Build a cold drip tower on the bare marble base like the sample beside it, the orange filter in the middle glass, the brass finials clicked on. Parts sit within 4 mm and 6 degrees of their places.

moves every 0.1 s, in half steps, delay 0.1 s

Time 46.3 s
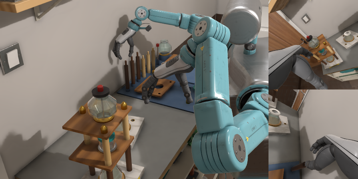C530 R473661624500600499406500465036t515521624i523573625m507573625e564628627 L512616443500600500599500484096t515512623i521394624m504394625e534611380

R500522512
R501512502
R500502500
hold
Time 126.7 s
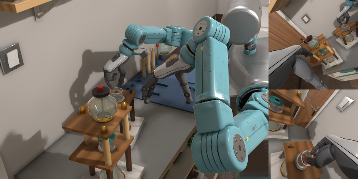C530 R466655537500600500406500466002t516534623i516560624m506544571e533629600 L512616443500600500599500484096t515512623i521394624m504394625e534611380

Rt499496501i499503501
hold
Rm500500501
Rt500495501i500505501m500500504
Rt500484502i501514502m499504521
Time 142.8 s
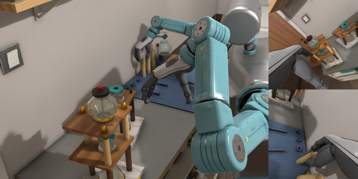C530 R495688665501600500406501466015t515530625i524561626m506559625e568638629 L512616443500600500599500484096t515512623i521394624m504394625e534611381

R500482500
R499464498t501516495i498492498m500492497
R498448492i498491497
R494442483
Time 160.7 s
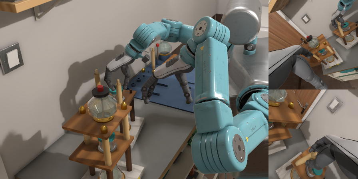C530 R471647519497600500400497500030t515522625i524568626m506567626e526617584 L512616443500600500599500484096t515512623i521394624m504394625e534611381

hold
hold
R500488500t500501500
R500468500
R500448500t500498500i500503500m500503500
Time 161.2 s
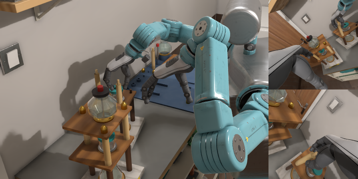C530 R471646519497600500400497500032t515523625i524570625m506570626e526617584 L512616443500600500599500484096t515512623i521394624m504394625e534611381

R500434500
R505440523500504500500i500502500e511464507
R513460560500510500500e521478539
R521486593500514500500m500500499e530500569
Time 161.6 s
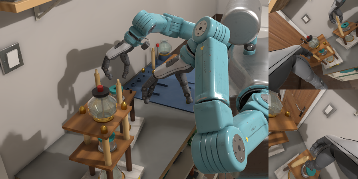C530 R471634520497600500400497501036t515522625i524573625m506573626e527610583 L513616443500600500599500484096t515512623i521394624m504394625e534611381

R525508604500514500500e536510579
R525524607499516498500
R523526608499516498500
R524524609502516499500
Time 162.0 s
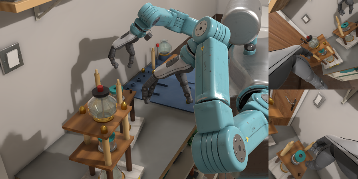C530 R476634541497600500401497511036t515521625i524573625m506573625e535612599 L513616443500600500599500484096t515512623i521394624m504394625e534611381

R526524608502516499500
R526526608499516498500e564520567
R526526608499516498500
R526526608502516499500
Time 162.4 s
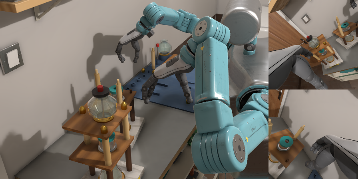C530 R482640567497600500403497525036t515521625i524573625m506573625e551619618 L512616443500600500599500484096t515512623i521394624m504394625e534611380

R523526608502516499500
R523524608499516498500
R525524607499516498500
R525524607502516499500
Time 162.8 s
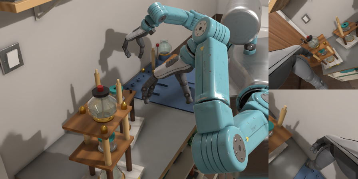C530 R487646591498600500407498536036t515521625i524573625m506573625e566624628 L512616443500600500599500484096t515512623i521394624m504394625e534611380

R525524607502516499500
R524526609500516500500
R524526609500516500500
R526524608500516500500
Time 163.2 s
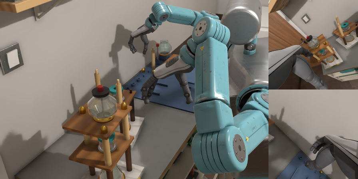C530 R493651614499600500412499547036t515521625i524573625m506573625e580627632 L512616443500600500599500484096t515512623i521394624m504394625e534611380

R525524607500516500500
R525524607500516500500
R525524607502516499500
R525526607502516499500
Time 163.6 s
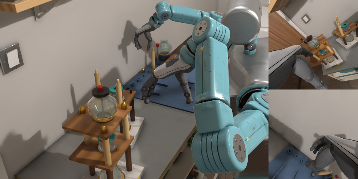C530 R498656637499600500418499557036t515521625i524573625m506573625e589629634 L512616443500600500599500484096t515512623i521394624m504394625e534611380

R526526608500516500500
R526526608500516500500
R525524607500516500500
R523524608502516499500
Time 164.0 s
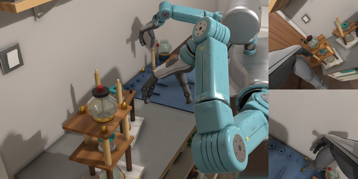C530 R504662660500600500425500566036t515521625i524573625m506573625e593629634 L513616443500600500599500484096t515512623i521394624m504394625e534611380

R523526608502516499500
R523528603500516500500e484500500
R522534594500514500500e480498498
R516538572503510501500
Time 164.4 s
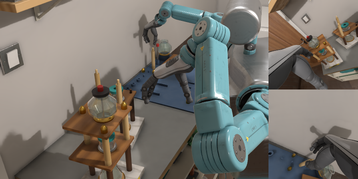C530 R509668683500600499433501574036t515521625i524573625m506573625e589630634 L512616443500600500599500484096t515512623i521394624m504394625e534611380

R509540539503506501500
R501532513
R499514503
hold
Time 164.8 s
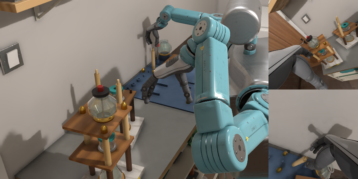C530 R511675691500600500436500577036t515521625i524573625m506573625e588631634 L512616443500600500599500484096t515512623i521394624m504394625e534611380

hold
R499516498
R497536499t500504500i500497500m500498500
R500548500499500498500t500506500i500495500m500496500
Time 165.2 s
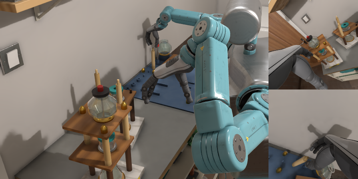C530 R510677691500600500436499577036t515521625i524573625m506573625e588632634 L513616443500600500599500484096t515512623i521394624m504394625e534611380

R500550500
R500542500t500505500i500495500m500496500
R500532500t500505500i500495500m500496500
R500516500t500505500i500495500m500496500
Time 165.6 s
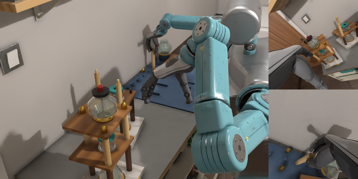C530 R510687691501600500436500577025t515528625i524567625m506568625e588634634 L512616443500600500599500484096t515512623i521394624m504394625e534611380

R500506500t500505500i500495500m500496500
Rt500505500i500495500m500496500
Rt500501500i500499500m500496501
Rm500496500
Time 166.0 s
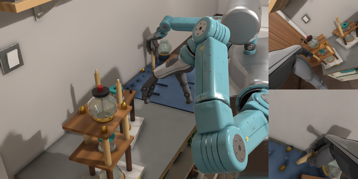C530 R510688691500600500436500577016t515532625i524562626m506563625e587634634 L513616443500600500599500484096t515512623i521394624m504394625e534611380

Rt500503499i500498499m501500500
Rt501512496i499494498m500497498
Rt502519494i499491497m500494497
R500496500t502519493i498490497m499492496
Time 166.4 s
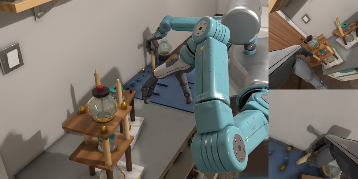C530 R510688691501600500436500577015t515532625i524562625m507563625e587634634 L512616443500600500599500484096t515512623i521394624m504394625e534611380

R500482500t502518494
R499464498i498489497
R498448489500498500500t502518494m500492497
R494438475
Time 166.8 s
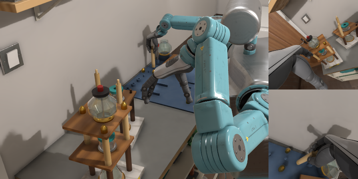C530 R510683690501600500436500577012t515534624i524562626m506562625e588632634 L512616443500600500599500484096t515512623i521394624m504394625e534611380

R490444445500496500500t503519493
R482454415500494500500t503520493i498489496
R480464400500492500500t503521492i497488496m500491496
R476468395500492500500t503523491i497487495m500490495
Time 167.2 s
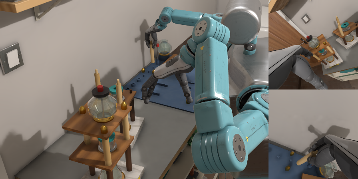C530 R507672677500600501433500574012t515534624i525561626m506562625e593630634 L513616443500600500599500484096t515512623i521394624m504394625e534611380

R478472394499492498500
R478472394497492499500m499490496
R478472394498492501500
R478472394500492500500
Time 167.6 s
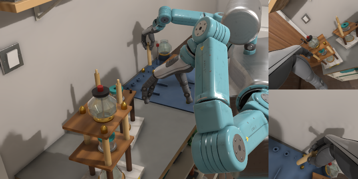C530 R503666657500600501429500571012t515534624i524561625m506562625e593630634 L512616443500600500599500484096t515512623i521394624m504394625e534611380

R476470395499492498500e469488500
R476472395497492499500e460486496
R479470396498492501500e454492493
R479472396499492498500e448496492
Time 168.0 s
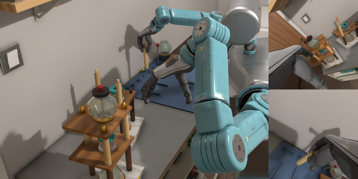C530 R498659631500600500425500566012t515534624i524561625m506561625e585628633 L512616443500600500599500484096t515512623i521394624m504394625e534611381

R479472396499492498500e438488486
R476472395500492500500
R476472395500494500500
R478472394499494498500
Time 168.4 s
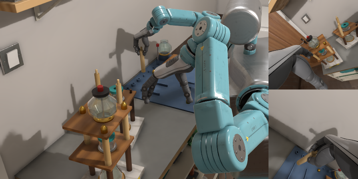C530 R494654612500600501422500562012t515534624i524561625m506561625e575626631 L512616443500600500599500484096t515512623i521394624m504394625e534611380

R478470394499492498500
R477470397498492501500
R477472397498492501500e428474455
R478472394500492500500e438450451
